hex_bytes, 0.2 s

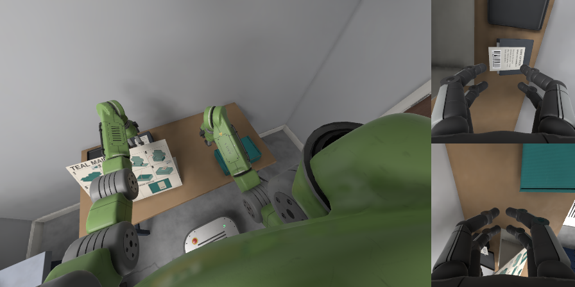R -36 640 434, -15 94 31, 42 34 -84, 10, tips 18 -13 147, 18 13 147, -18 13 147, -18 -13 147. L -422 679 455, -9 98 18, -47 -20 86, 57, tips 19 37 147, 18 -37 146, -18 -37 147, -18 37 146. Base. Camera 867, 0 85 53, 100 0 0

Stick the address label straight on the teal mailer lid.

80A8067FC800800800EB58008008008008008008008008008008008007ED7A89867F98078018B4800800800800800800800800800800800800800800800
